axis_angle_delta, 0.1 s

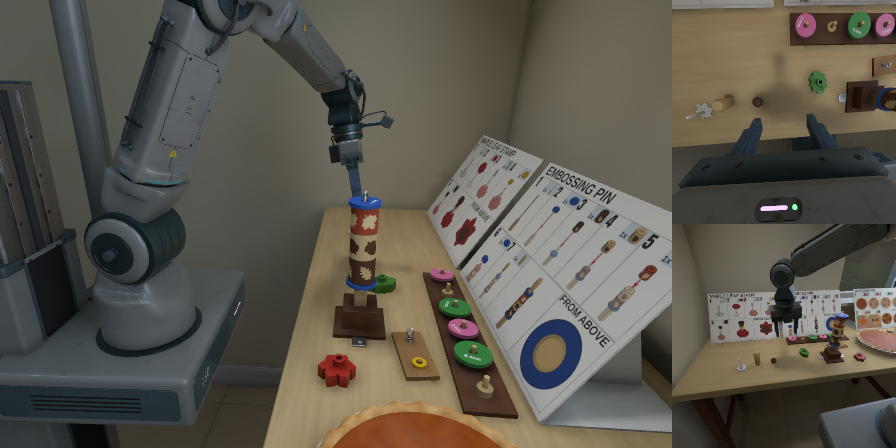R 416 275 175, 19 -9 -98, -1 -100 9, 64. Camera 376 -569 409, 0 94 -34, 100 1 3

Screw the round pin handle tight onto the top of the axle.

position: 1.1 4.9 -2.6; rotation: 0.16 0.64 0.75 8.0
